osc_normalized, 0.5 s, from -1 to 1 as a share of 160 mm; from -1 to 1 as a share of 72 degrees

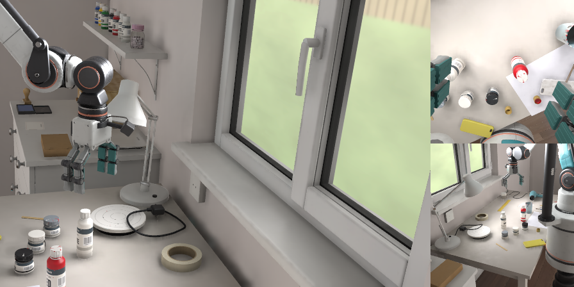R 526 153 293, 0 0 -100, 0 -100 0, 120. Camera 1172 -829 809, -32 89 -33, 93 37 9

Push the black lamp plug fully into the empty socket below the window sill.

[0.004, 0.004, -0.269, 0.000, 0.000, 0.000, -1.00]
